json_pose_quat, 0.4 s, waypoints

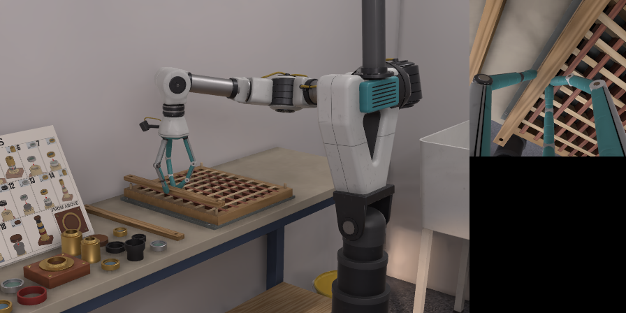R 549 105 69, 0 3 -100, 7 -100 -3, 17, tips 0 -26 199, 5 8 197, -7 7 196. Base. Camera -865 1458 689, 64 -72 -26, -75 -66 0
{"arm": {"position": [0.549, 0.105, 0.069], "rotation": [0.014, -0.999, -0.033, 0.001], "gripper": 0.017, "thumb": [0.000, -0.026, 0.199], "index": [0.005, 0.008, 0.197], "middle": [-0.007, 0.007, 0.196]}, "base": [0.000, 0.000, 0.000]}

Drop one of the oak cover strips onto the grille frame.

{"arm": {"position": [0.550, 0.104, 0.058], "rotation": [0.017, -0.999, -0.029, -0.004], "gripper": 0.003, "thumb": [0.000, -0.011, 0.195], "index": [0.002, -0.007, 0.194], "middle": [-0.006, -0.001, 0.195]}}
